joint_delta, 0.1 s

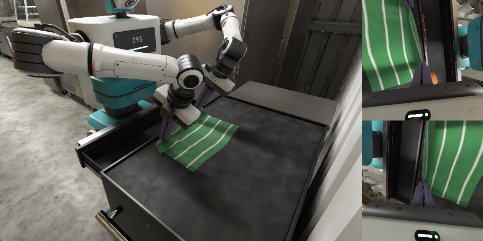R joints 104 32 -110 85 -56 92 -41, 418 -159 999, -40 7 -92, 92 0 -40, 3. L joints 107 20 -112 83 -46 80 -35, 406 39 1005, -39 -19 -90, -92 0 40, 2. Torso joints 402. Base. Camera 780 -538 1382, -52 67 -53, 79 61 0

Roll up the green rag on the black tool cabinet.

R467456501398538564457502 L460465507394540577459498
